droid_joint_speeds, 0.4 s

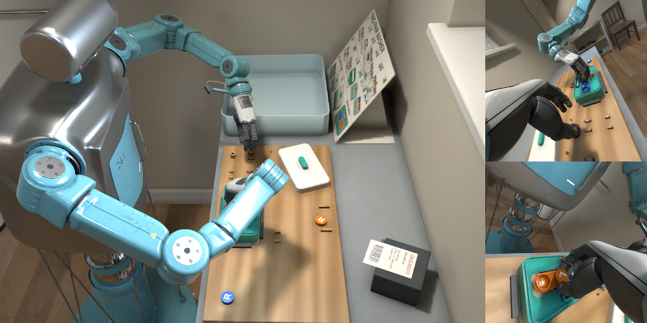R joints 69 20 -73 83 99 -81 -74, 416 -27 80, 0 0 -100, -65 76 0, 21, tips 10 32 124, 25 69 125, 6 68 125. L joints 53 69 -60 115 104 -43 -36, 421 197 129, 0 -25 -97, -42 88 -23, 36, tips 15 -22 124, 24 -72 125, 6 -72 125. Torso joints 308. Base. Camera 513 -891 1067, -7 73 -68, 100 5 -5

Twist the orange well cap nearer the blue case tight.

[-0.12, 0.24, 0.06, 0.40, -0.27, 0.42, 0.78, 0.96, 0.006, 0.000, 0.000, 0.000, 0.000, 0.000, 0.000, 0.000, 0.000, 0.00, 0.00, 0.00, 0.00, 0.00, 0.00, 0.00, 0.63, 0.000, 0.000, 0.000, 0.000, 0.000, 0.000, 0.000, 0.000, 0.000, 0.000, 0.000, 0.000, 0.000]
